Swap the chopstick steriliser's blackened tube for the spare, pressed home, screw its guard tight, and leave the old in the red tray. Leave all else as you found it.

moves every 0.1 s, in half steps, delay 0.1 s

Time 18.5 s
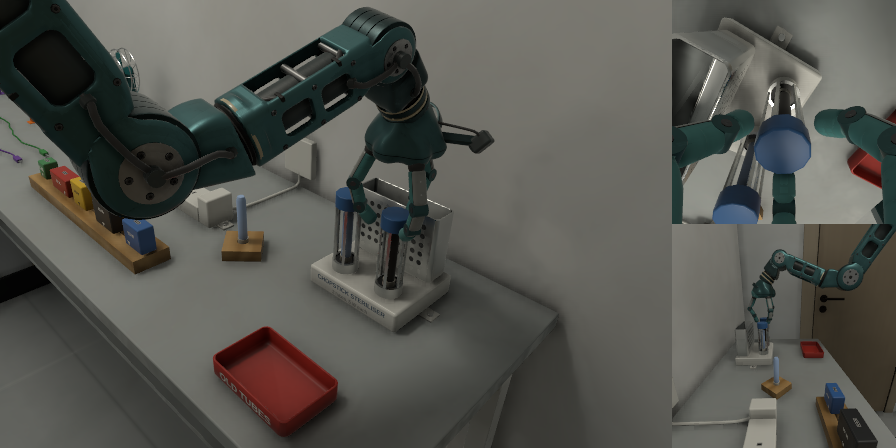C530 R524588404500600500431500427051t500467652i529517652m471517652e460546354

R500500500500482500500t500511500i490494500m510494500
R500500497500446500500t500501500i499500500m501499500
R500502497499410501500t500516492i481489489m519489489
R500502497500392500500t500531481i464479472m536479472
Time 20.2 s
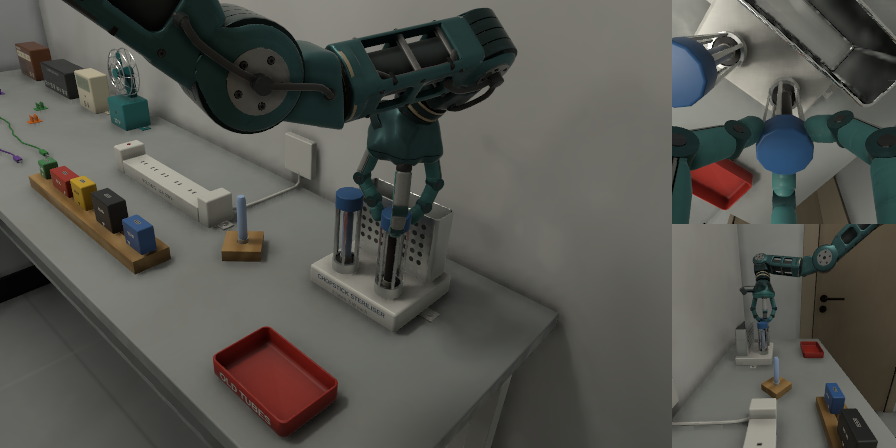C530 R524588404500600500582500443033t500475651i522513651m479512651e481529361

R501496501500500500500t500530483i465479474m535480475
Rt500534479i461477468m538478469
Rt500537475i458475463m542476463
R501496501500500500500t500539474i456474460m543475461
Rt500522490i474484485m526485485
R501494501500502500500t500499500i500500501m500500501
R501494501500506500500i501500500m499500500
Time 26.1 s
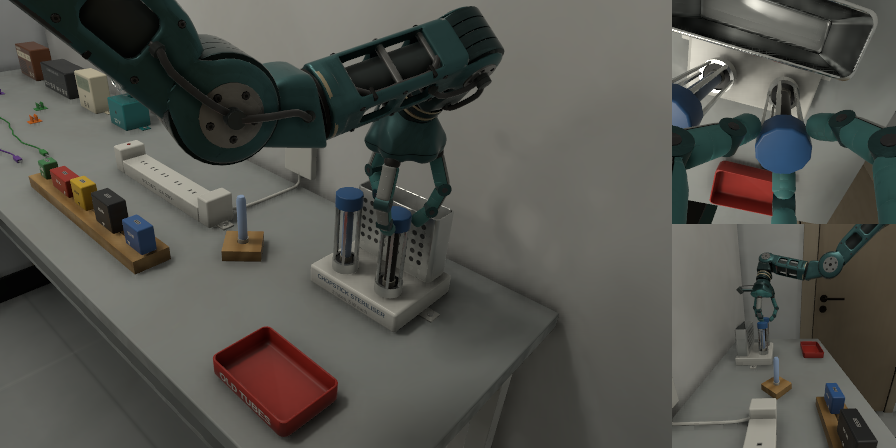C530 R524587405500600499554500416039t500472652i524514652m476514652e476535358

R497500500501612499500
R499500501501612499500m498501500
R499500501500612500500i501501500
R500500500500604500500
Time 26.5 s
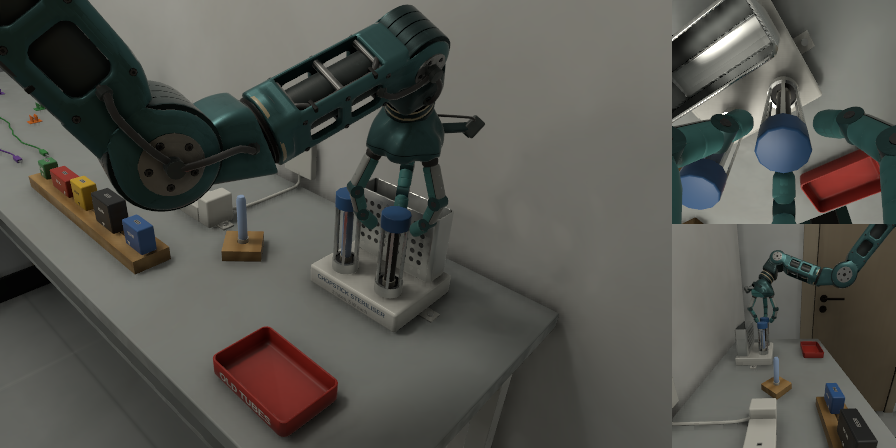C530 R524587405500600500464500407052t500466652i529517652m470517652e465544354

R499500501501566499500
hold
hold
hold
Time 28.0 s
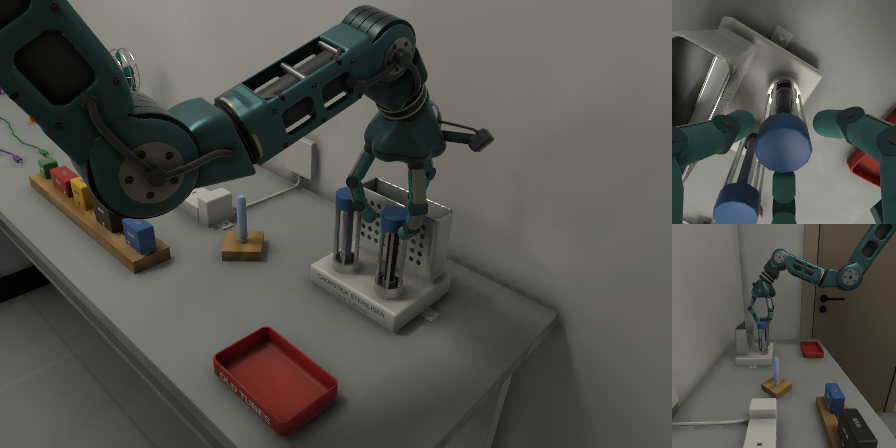C530 R524587405500600500432500427047t500469652i528516652m472516652e460546354

R500500500500446500500t500499500i496498500m508495500
R499502499500410500500t500515493i481489490m517490491
R500502500500392500500t500531481i463479472m535480474
R501502501500388500500t500542471i453473455m544475457
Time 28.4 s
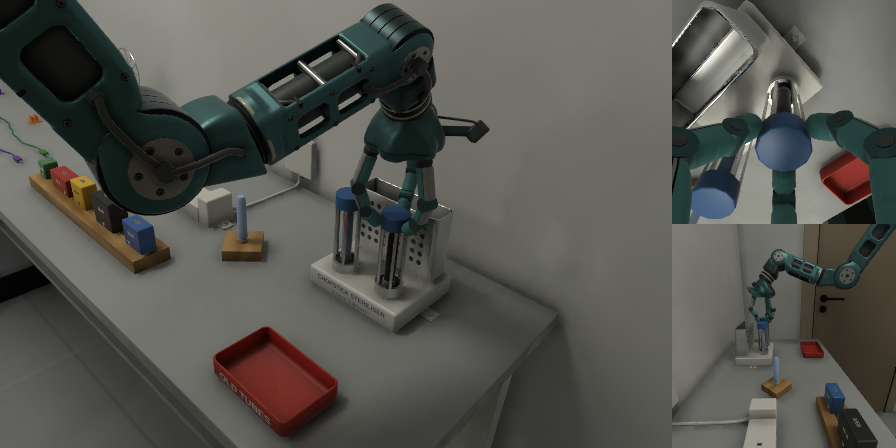C530 R524587404500600500464500407036t500473653i523513653m479512653e463545354

R501500501501386501500i454473457m543475459
R501498501501386501500t500540473i455474458m543475460
R501498501500388500500
R501498501500396500500
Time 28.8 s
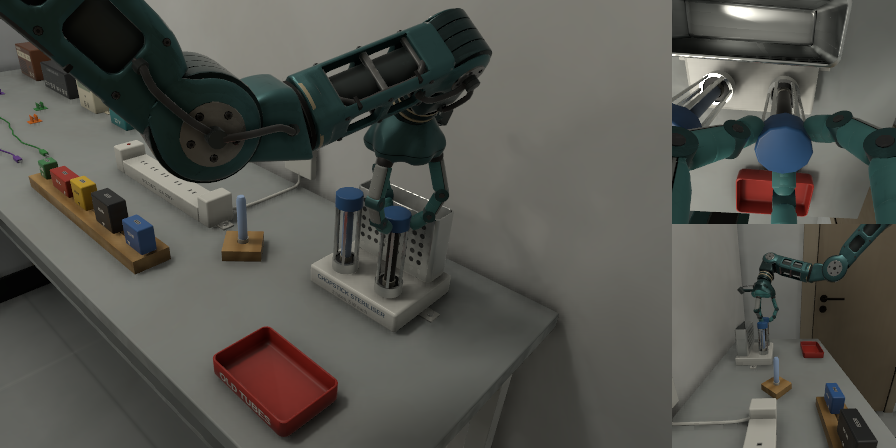C530 R524587404500600500536500407033t500475651i522512652m480512651e474537357

R499498501500434500500
R499498501500476500500
hold
hold
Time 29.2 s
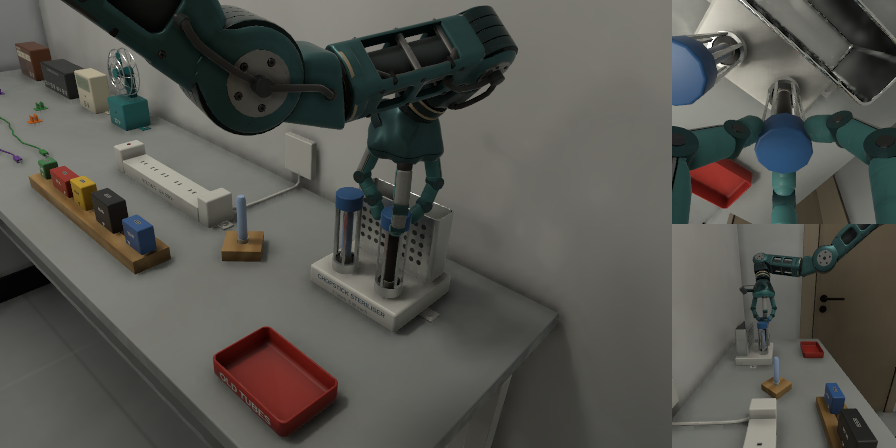C530 R524587404500600500583500444033t500475652i522512652m480512651e481529361

R499498501500504500500t500532482i463478472m535479473
R500498503500506500500t500512495i485491493m514492493
R499498501500510500500t500499500i500500501m500500501
R499498501499520499500t500499500i501500500m499500500
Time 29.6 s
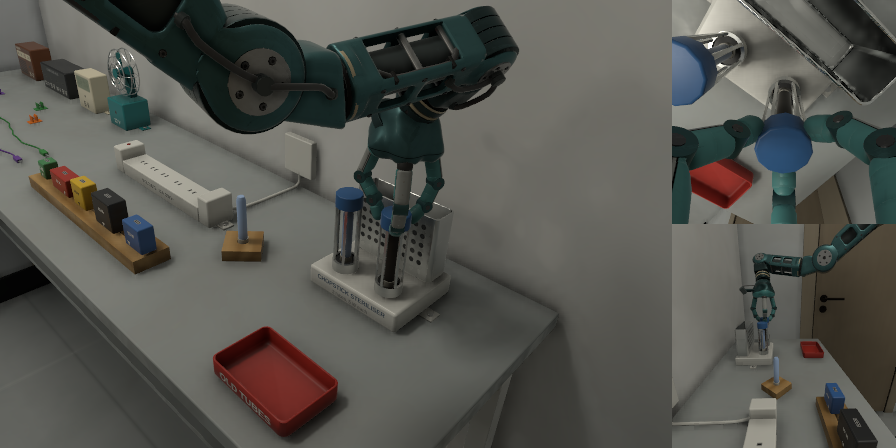C530 R524587404499600500582501443033t500475652i522513652m479512651e481529361

R499500501499554499500t500498500i501501500m499501500
R499502501499592499500i501501499m499501499
R500500500500610500500t500494499i505503499m495503499
R500500500501614499500t500494500i506503499m494504499
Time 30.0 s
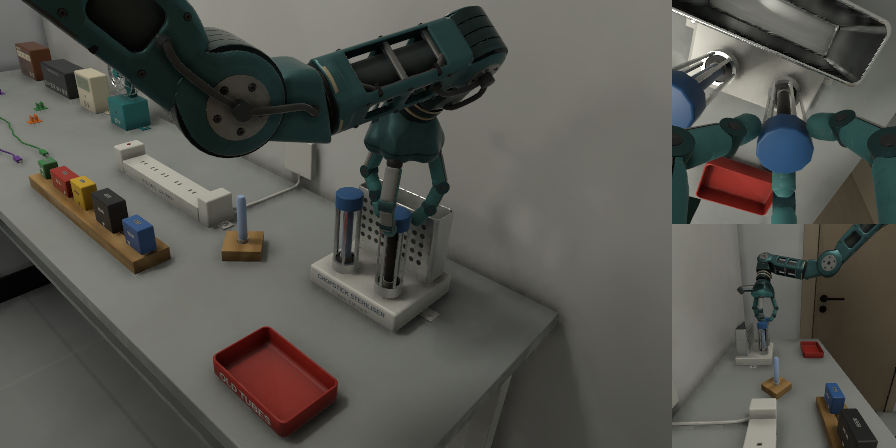C530 R524587405500600499563500422039t500472652i524514653m476514652e476535358

R500500500501614499500i505503500m494503500
R499500499500612500500t500498501m497502501
R499500501500610500500i501500501
R499500501501604499500
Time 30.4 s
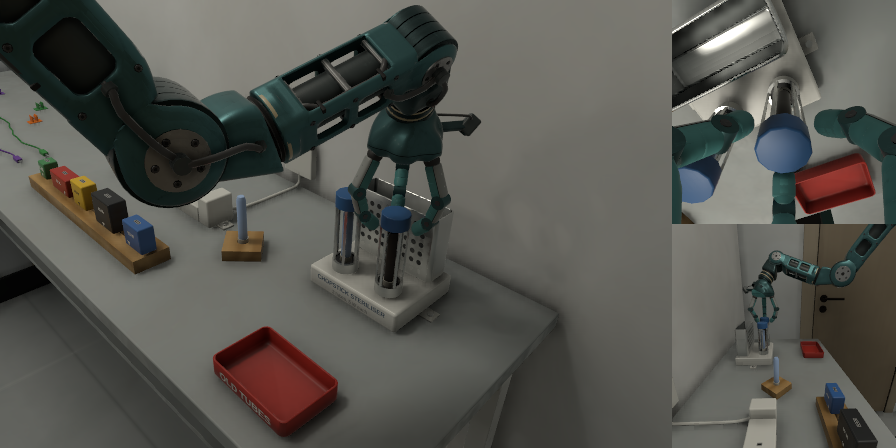C530 R524587404499600500474499403051t500466652i530517652m471517652e465544354

R499500501501566499500
hold
R500500500499504499500
hold
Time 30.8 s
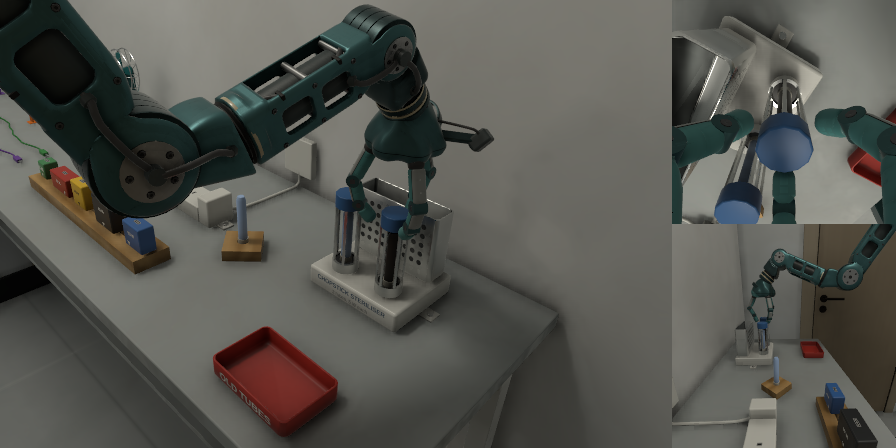C530 R524587405500600501431500427052t500466652i530517653m470517653e460546354

hold
R500500500500498500500t500503500i497498500m503499500
R500500500500494500500t500508500i492496500m507496500
R500500500499490501500t500512500i489494500m511494500
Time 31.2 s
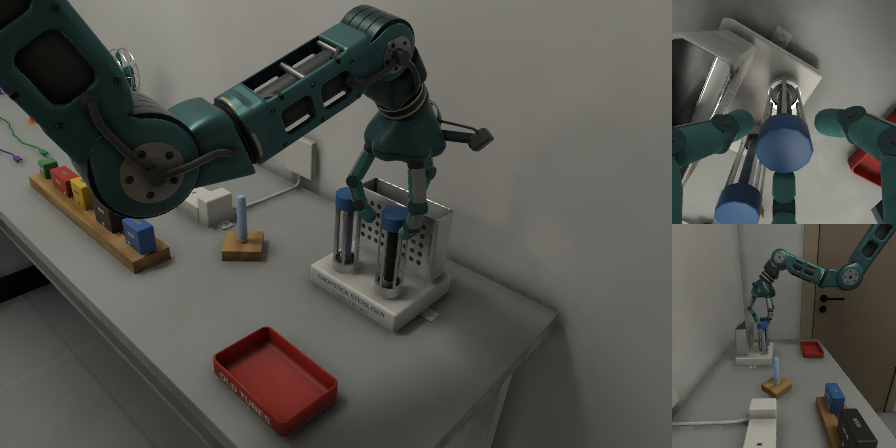C530 R524587405501600500431501427051t500467652i529517653m470517653e460546354

R500498500499482501500t500512500i489494500m511494500
R501500499500448500500t500507497i490494496m510494496
R499502499501410501500t500523487i470483480m528484481
R499502499501390501500t500535477i458476463m541476465
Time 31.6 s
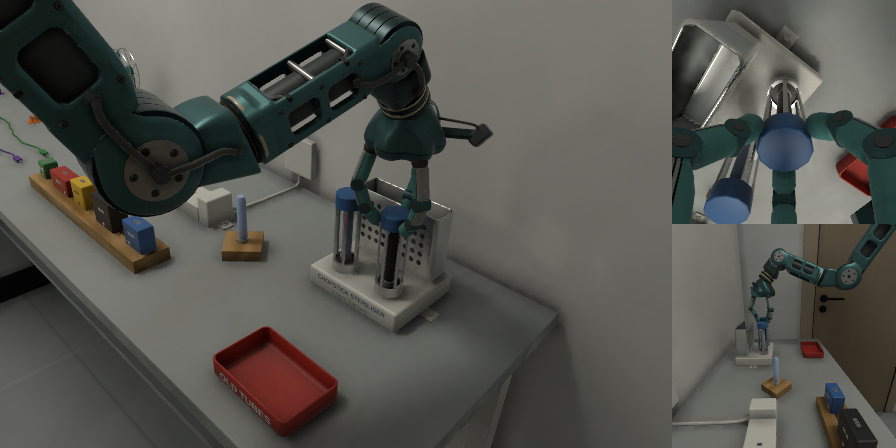C530 R524587405500600500447500415036t500474654i523513654m477513654e461545354

R500500500500388500500t500540472i454474456m544475458
R500498500500388500500i455474458m543475460
R500498500500388500500t500538474
R501498501500388500500
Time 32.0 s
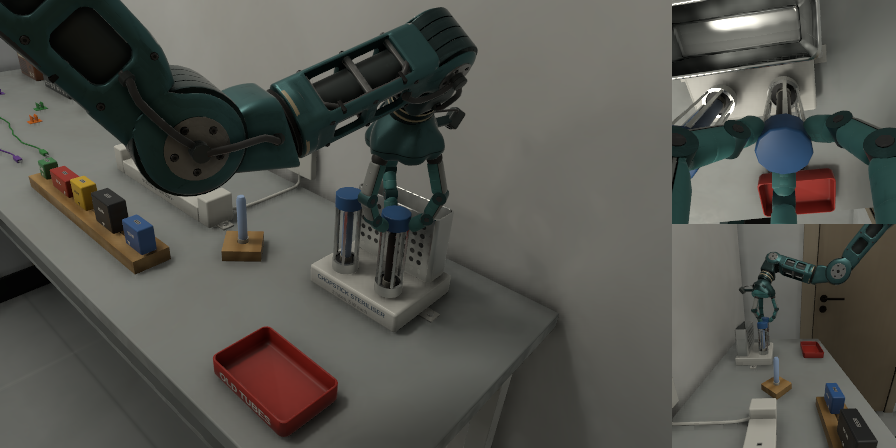C530 R524587405500600500526500403033t500475651i522512652m479512651e471539355

R500498500501396501500
R500498500501434501500
R499498501500476500500
Rt500534479i460476466m539477468
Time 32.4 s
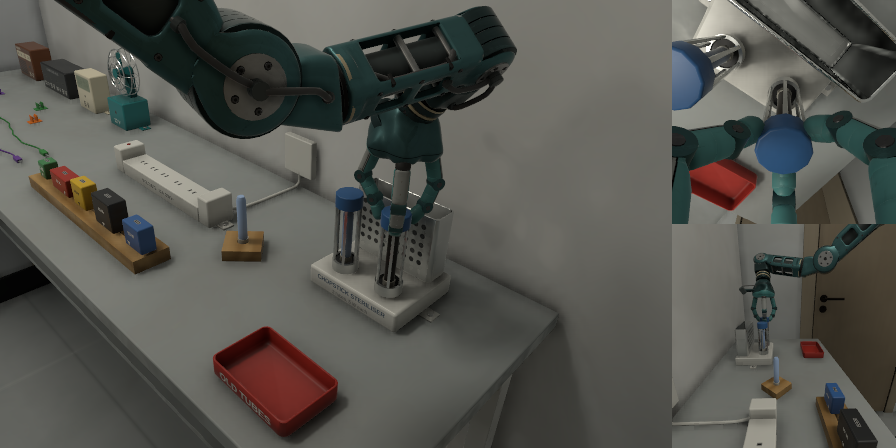C530 R524587404500600500581500442033t500475651i522512652m479512651e481529361

R499498501500500500500t500530483i464478472m534480474
Rt500533480i460476467m538478469
Rt500537476i457474461m541476463
Rt500530482i463478471m535479473
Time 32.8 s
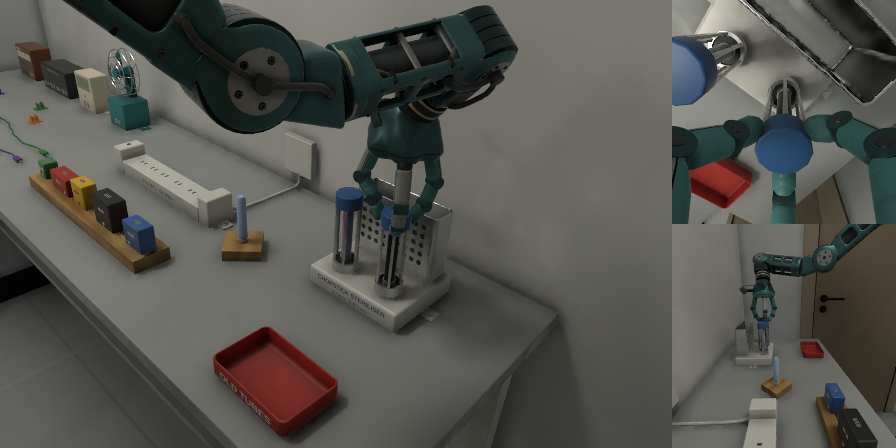C530 R524587404500600500583500444033t500475651i522512652m479512651e481529362

R499498501500502500500t500511496i486491494m514492494
R499498501500504500500t500499500i500500501m500500501
R499498501500508500500t500499500i501501500m499501500
R499498501500520500500t500498500i501501500m499501500
R500500500500556500500t500498500i501501499m499501499
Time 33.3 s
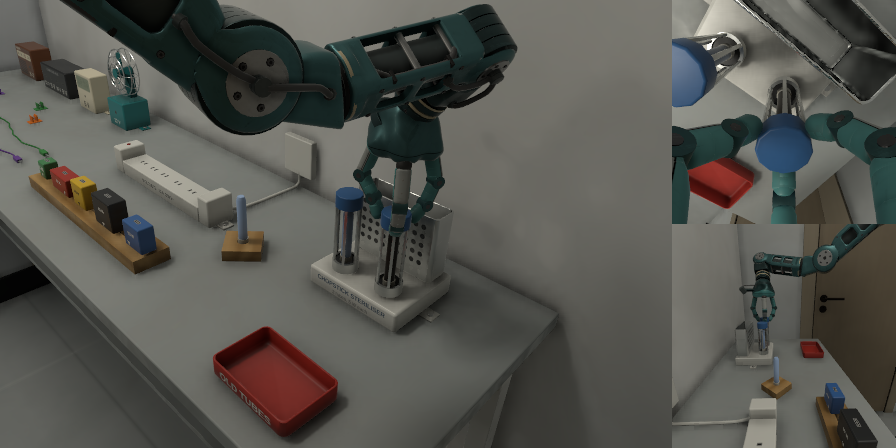C530 R524587404500600500582500442036t500473652i523513653m478513652e481529361

R500500500500592500500t500494500i505503499m495503499
R499500499500608500500m494503500
R499500499500612500500i505503500m494503500
R499500499500612500500t500498501m497502501
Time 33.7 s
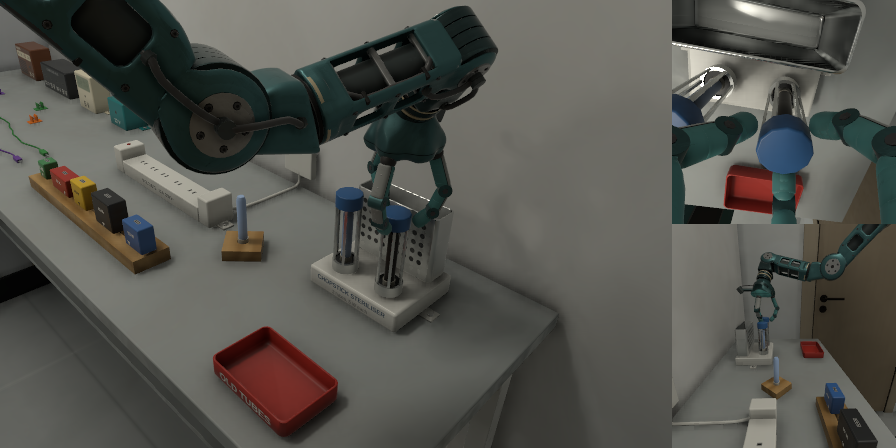C530 R524587405500600499536500407046t500468652i527516652m473516652e473538356

R500500500500612500500
R499500501501612499500
R499500501501604499500m501500500
R499500501501566499500
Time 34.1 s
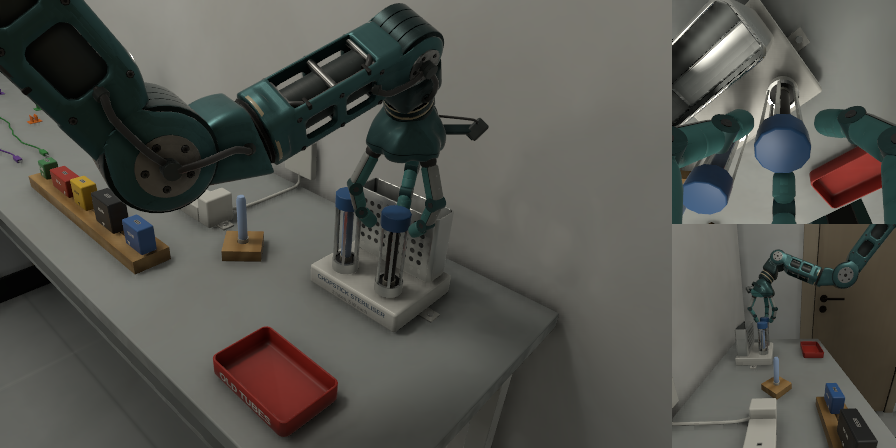C530 R524587404500600500455500411052t500466653i530517652m470517653e462545354

hold
hold
hold
R500500500499498501500t500506500i496498501m505497500
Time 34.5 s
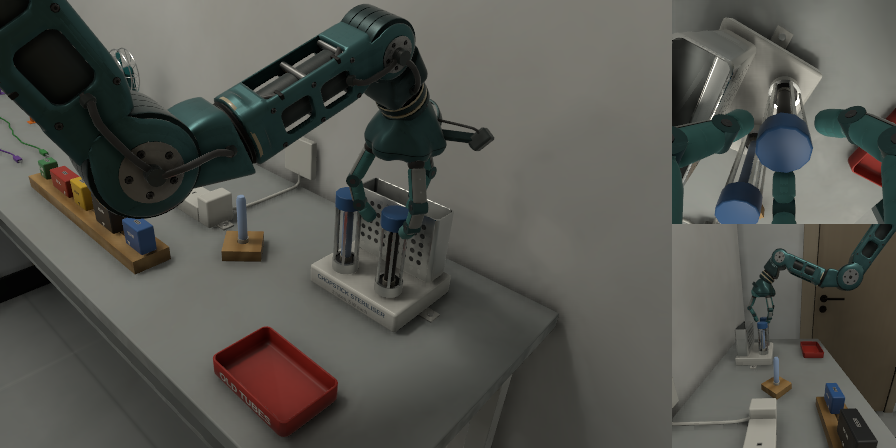C530 R524587405500600501431501428052t500466653i530517652m470517653e460546354

R500500500499496501500t500512500i491495501m510494500
R500500500500492500500t500513500i490494500m511494500
R500500500500482500500t500506500i490494500m509495500
R499500499500446500500t500503499i497498499m502499499
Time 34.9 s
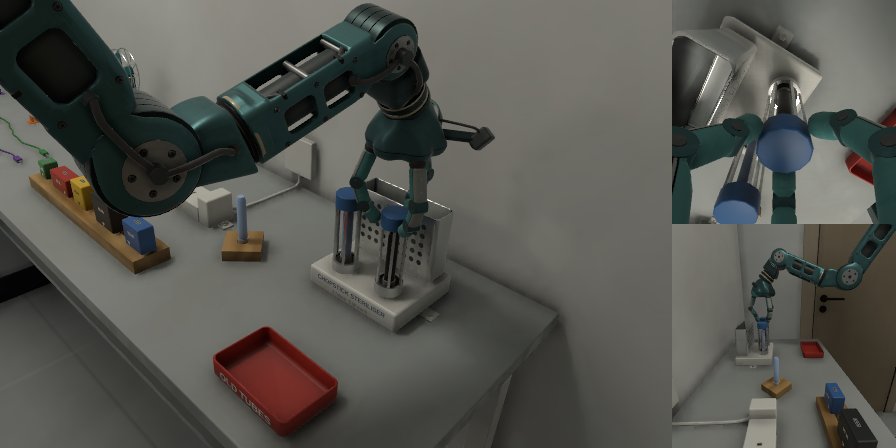C530 R524587405500600500433500425037t500474653i524514653m477513653e460546354

R499502499499408501500t500519491i478487488m522487488
R499502499500392500500t500534480i461478470m538478470
R500502497500388500500t500543469i453473454m547473454
R500500497500386500500t500542470i453473455m546473456
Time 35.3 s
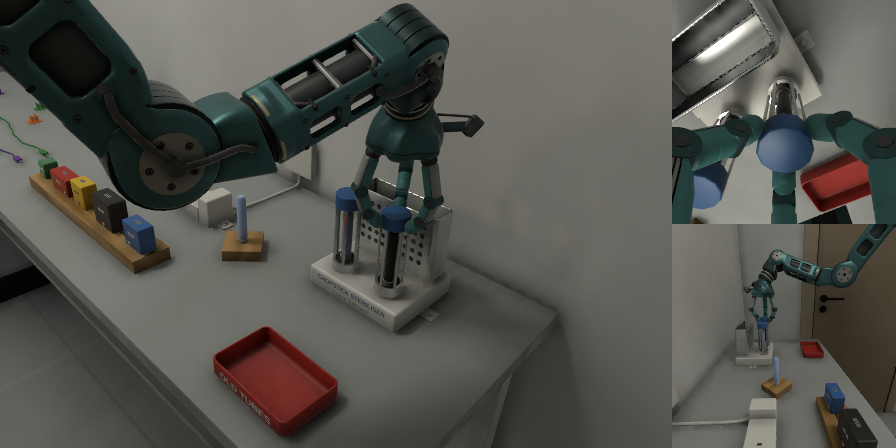C530 R524587405500600500484500401034t500476653i522513653m478512652e466543354

R501500499500388500500t500541471
R501498499500388503500
R501498499500396503500
R500498500500434500500
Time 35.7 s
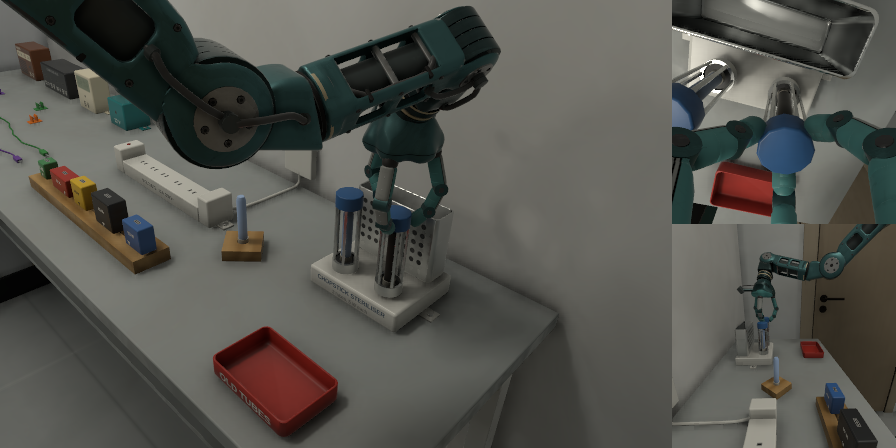C530 R524587405500600500563500422033t500477652i522513652m479512652e477534359

R500498500500476500500
R500498500500496500500
hold
Rt500532481i461477470m538478471
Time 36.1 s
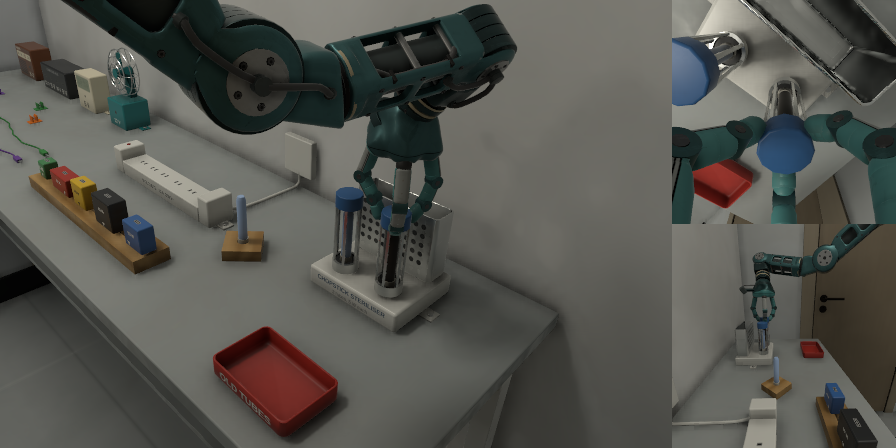C530 R524587405500600500583500444033t500477652i522513652m479512652e481529361

R501498501500502500500t500512495i485491493m515491493
R500498500500504500500t500499500i500500501m500500501
R500498500500508500500t500499500i501500500m499500500
R500500500500520500500t500499500i501501500m499501500
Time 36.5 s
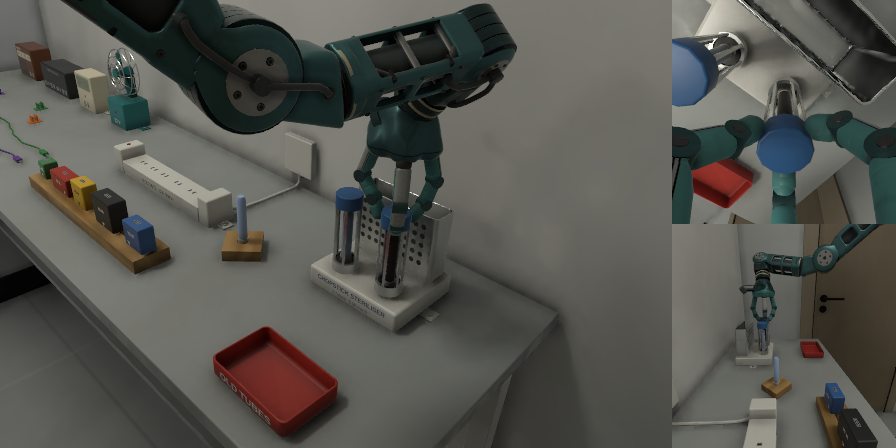C530 R524587405500600500582500443034t500475652i522513653m478513652e481529361

R501502499500554500500t500499499i501501499m499501499
R501502499500590500500t500495499i504502499m496502499
R500500500500608500500t500492499i506503499m493504499
R499500499500612500500t500492500i505503500
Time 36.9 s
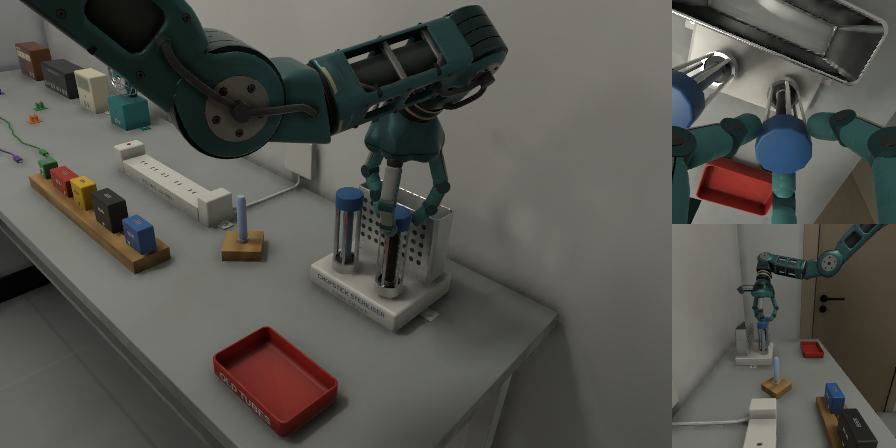C530 R524587405500600500555500416041t500472652i525514653m475514652e476535358

R497500500500612500500t500496500m497502500
R497500500500612500500t500500501
R499500501501612499500
R499500501501604499500
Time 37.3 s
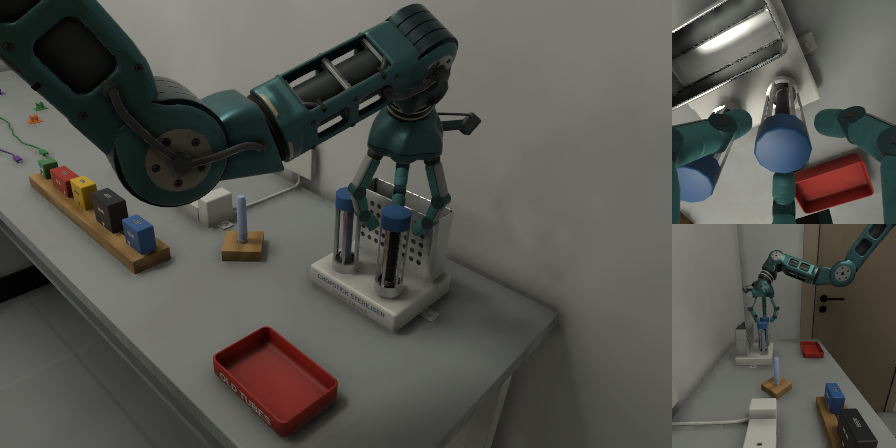C530 R524587404500600499474499403053t500465652i530517652m470517652e465544354

R499500501501566499500
R499500501500524500500
hold
R500500500500500500500
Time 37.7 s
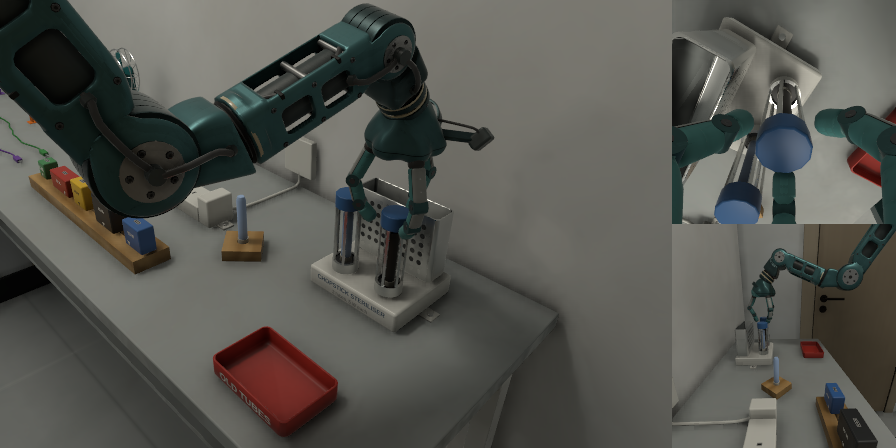C530 R524587405500600500431500428052t500466653i530517652m470517652e460546354

hold
R500500500t500503500i498499500m501499501
R500500500500498500500t500509500i493496500m506496501
R500500500500496500500t500513500i490494500m510494501
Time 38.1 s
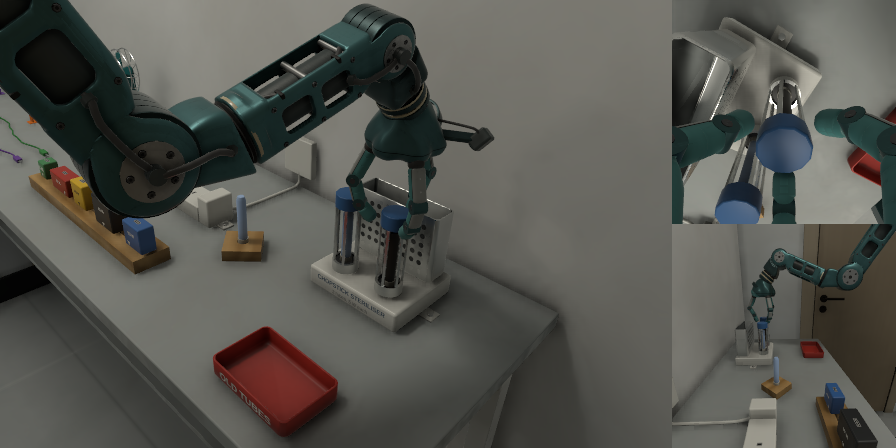C530 R524587405500600500431500428051t500467653i530517652m470517652e460546354

R500500500500492500500t500511500i489494500m511494500
R500500500500480500500t500501499i499499499m502499499
R499500499499446501500t500516492i480488489m519489489
R499502499499410501500t500531481i464479472m535480473
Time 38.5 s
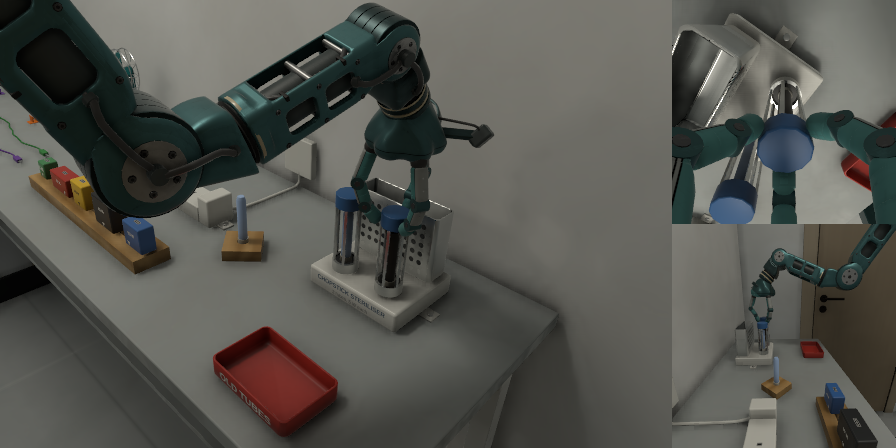C530 R524587405500600500441500419037t500474653i524514653m477513653e460546354

R500500500500392500500t500533480i462478471m536479472
R500498497500388500500t500535477i460476467m539477468
R500498497500386500500t500538475i457475462m542476464
R501498499501386501500t500539473i455474459m543475461
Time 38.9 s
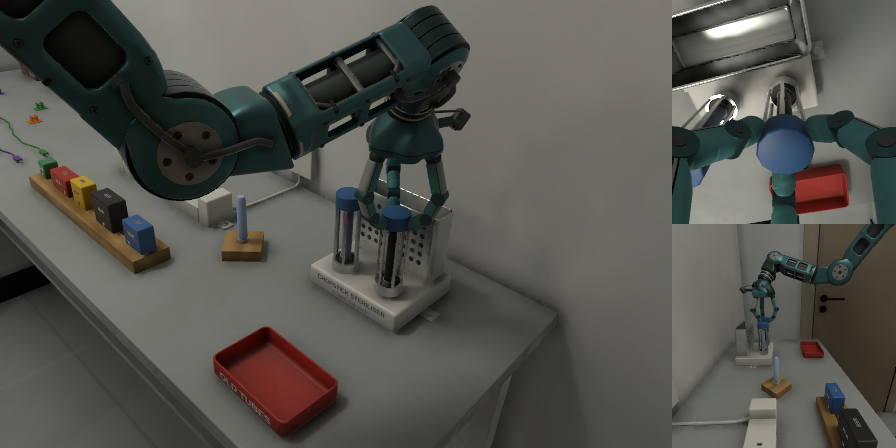C530 R524587405500600499505499400033t500476652i522513651m479512651e468542355

R501498499501388501500
R501498499500396500500
R500496500500434500500
hold
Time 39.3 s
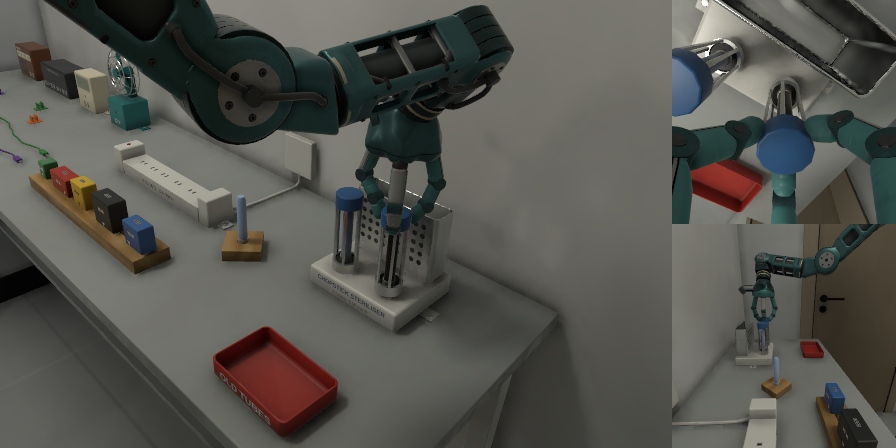C530 R524587405500600500576500435033t500476651i522513651m479512651e479531360

R501496501500496500500t500537476i457475463m541476465
Rt500532481i462477471m536479473
Rt500529484i466479475m532481477
R500498500i466479475
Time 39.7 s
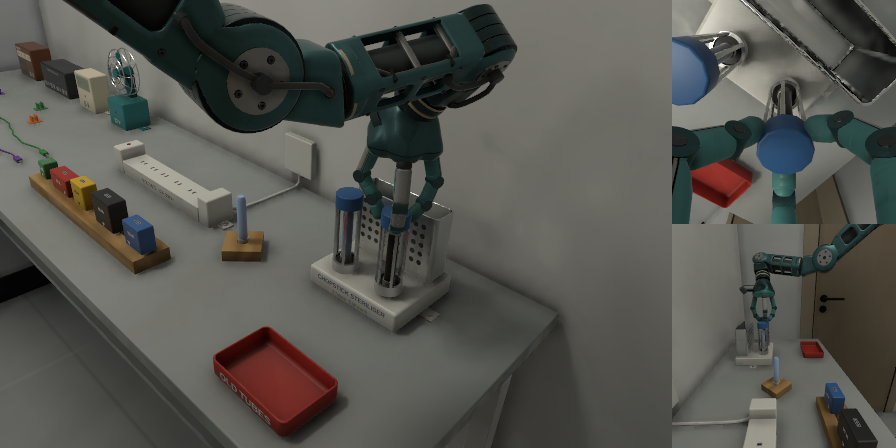C530 R524587405500600500583500444033t500476651i522513651m479512651e481529362

Ri466479475
R500498500500502500500t500515493i481488490m518489491
R500498500500504500500t500501500i499500500m501500500
R500498500500506500500t500499500i501500500m499500500
R500498500500510500500t500499500i501501500m499500500
R500500500500534500500t500499499i501501499m499500499
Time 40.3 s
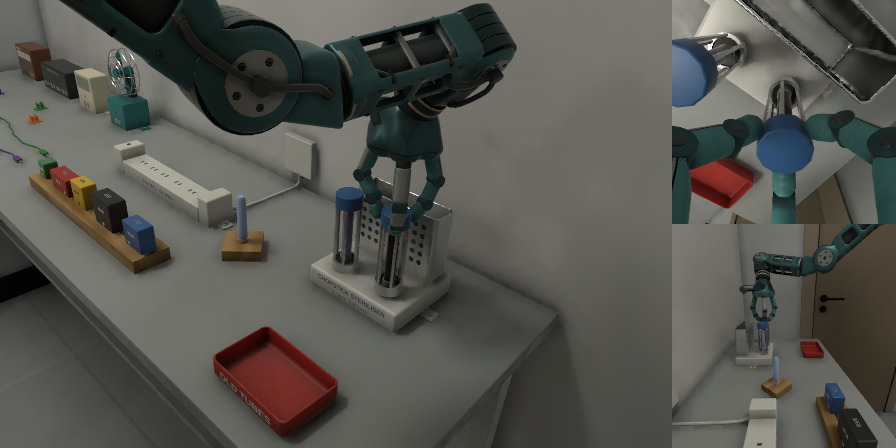C530 R524587405500600500582500442036t500474652i523513652m477513652e481529361

R500500500500574500500t500498499i502501499m499501499
R499500499500602500500t500494500i505503500m495503500
R499500499500610500500t500493501m494503501
R499500499500612500500t500495501
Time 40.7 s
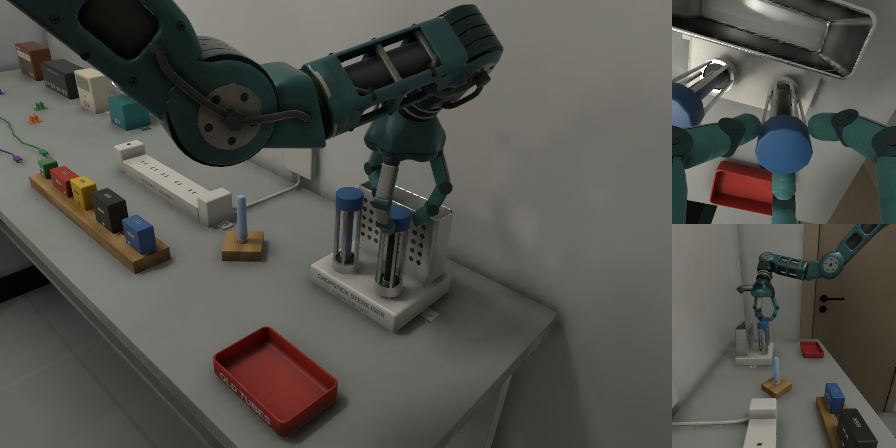C530 R524587405500600500545499411042t500471651i526515651m475515651e474536357

R497500500500612500500i502501501m498501501
R497502500500612500500
R499502501501612499500
R500500503501588499500
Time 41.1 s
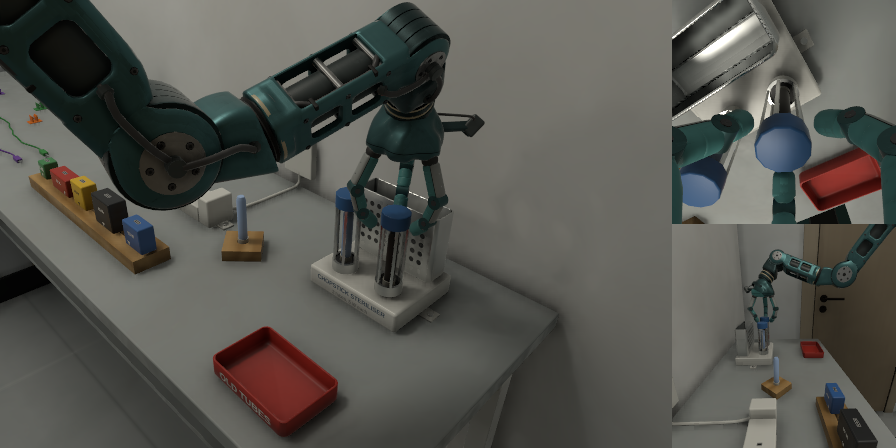C530 R524587404500600499465499406052t500466652i529517652m470517653e464544354

R500498503501544499500
hold
hold
hold
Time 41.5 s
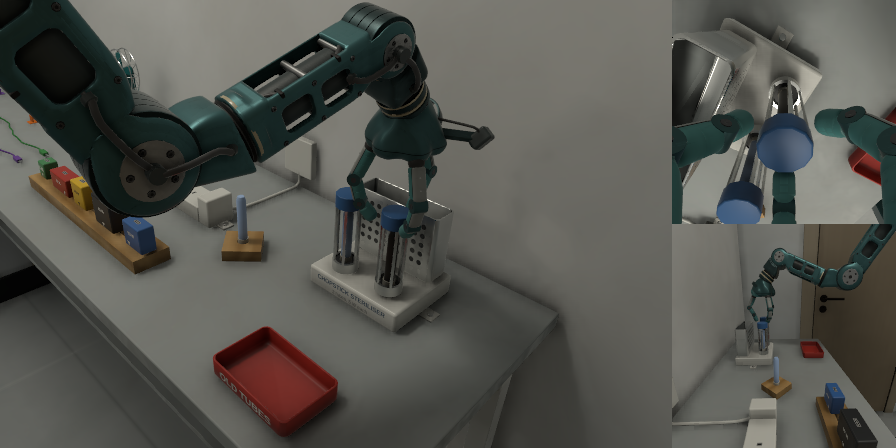C530 R524587405500600500431501428052t500466652i530517652m471517653e460546354

R499500499500496500500t500505500i495497500m505497500
R499500499500494500500t500511500i490494500m510494500
R499500499499492501500t500512500i490494500m511494500
R500500500499482501500t500503499i498499499m502499499
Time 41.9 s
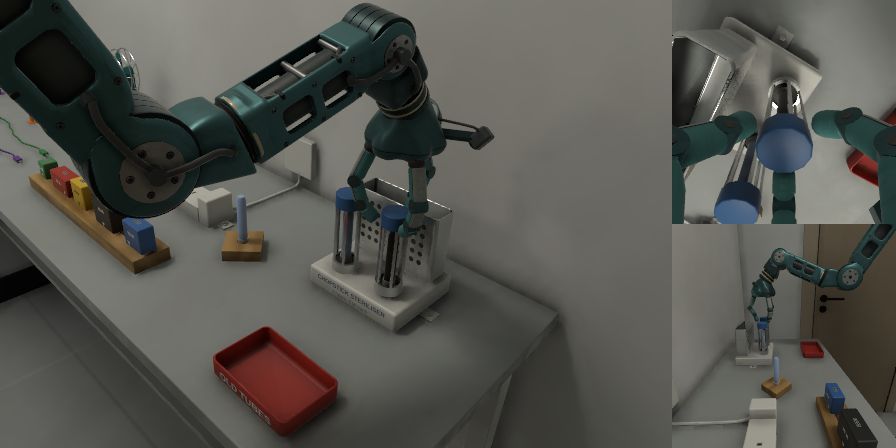C530 R524587405500600500432501426043t500471652i526515653m474515653e460546354

R500500500500446500500t500512494i485491492m515491492
R499502499500410500500t500527485i466480476m533481476
R500500500500392500500t500540473i454474458m545474458
R501498499500388500500
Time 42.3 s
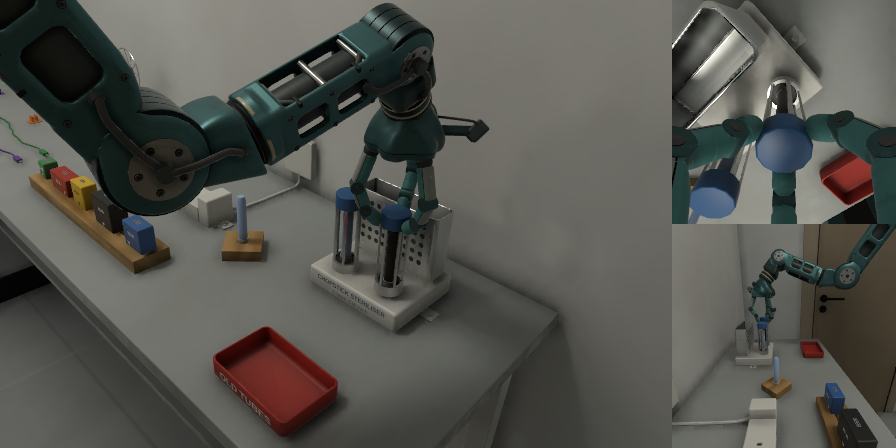C530 R524587405500600500464500407034t500474652i522513652m479512652e463545354

R500498500501388501500m544475460
R501498501501388501500i456474460
R501498501500388500500t500538475
R500498500500396500500
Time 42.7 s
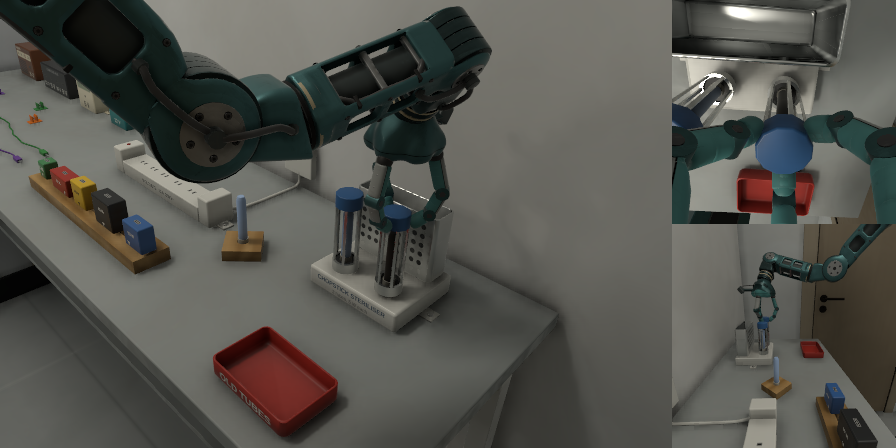C530 R524587405500600500545500411033t500475651i522512651m479512651e474537357

R499498501500434500500
R499498501500474500500t500536477i458475463m542476464
Ri457475463
Rt500538475i456474460m544475460
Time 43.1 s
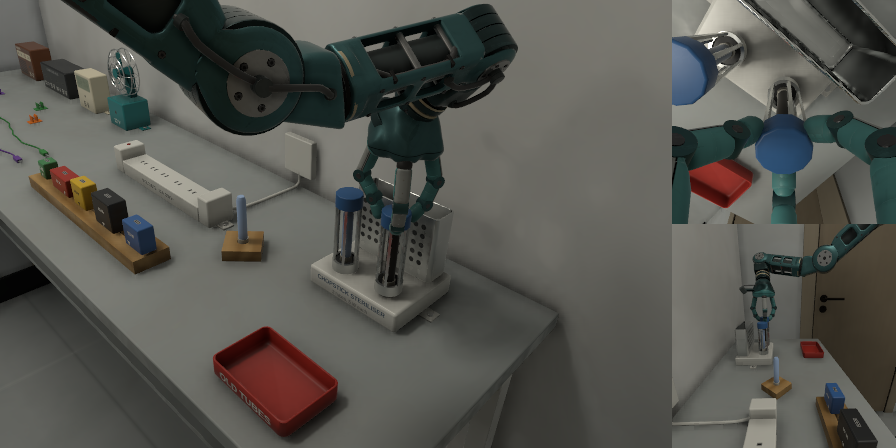C530 R524587404500600500583500444033t500475651i522512651m479512651e481529361

R499498501500502500500t500530483i464478473m536479473
R499498501500504500500t500511496i486492494m514492494
R499498501500506500500t500499500i500500501m500500501
R499498501500508500500t500499500i501500500m499500500
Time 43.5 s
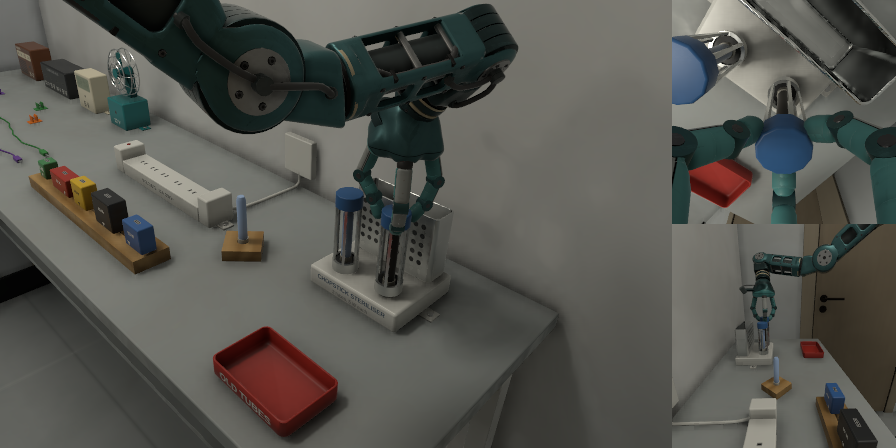C530 R524587404500600500583500444033t500475651i522513651m479512651e481529361

R499498501500518500500t500499500i501501500m499501500
R500500500500556500500t500498499i501501499m499501499
R500500500500592500500t500495500i504502499m496503499
R499502499500610500500t500493500i505503500m494503499
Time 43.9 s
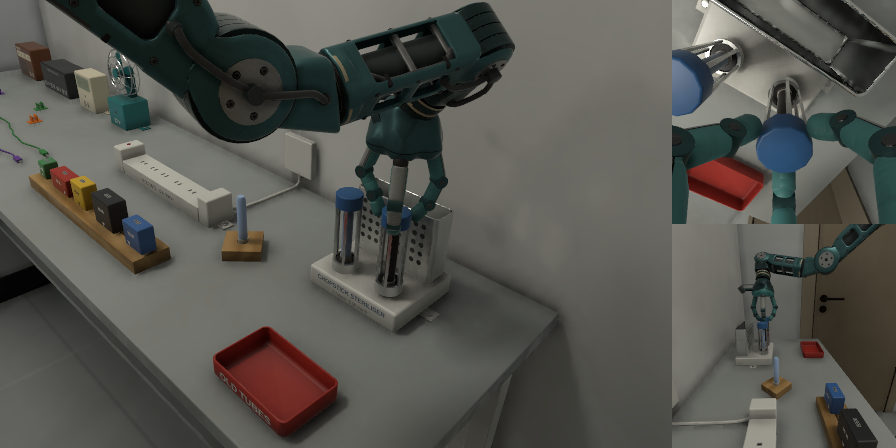C530 R524587405500600500570500428039t500472651i524514652m476514652e479532360

R499500499500612500500t500495501m494504500
R499500499500612500500m497502501
R499500501500612500500i501501501
R499500501500612500500
